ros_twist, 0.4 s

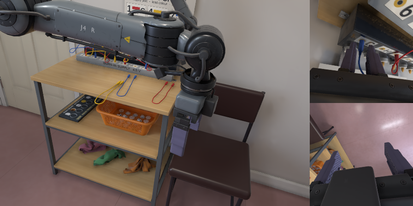R 524 -105 233, 0 0 -100, 0 -100 0, 94. L 179 680 99, -37 55 -75, -83 -56 0, 24. Base. Camera 617 -513 564, -34 78 -52, 89 45 9

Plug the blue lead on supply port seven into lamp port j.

right_twist: {linear: {x: 0.000, y: 0.000, z: 0.000}, angular: {x: 0.00, y: 0.00, z: 0.00}}
right_gripper: {position: 0.094}
left_twist: {linear: {x: -0.031, y: -0.094, z: 0.128}, angular: {x: 0.14, y: -0.65, z: 0.47}}
left_gripper: {position: 0.024}
cmd_vel: {linear: {x: 0.000, y: 0.000}, angular: {z: 0.000}}
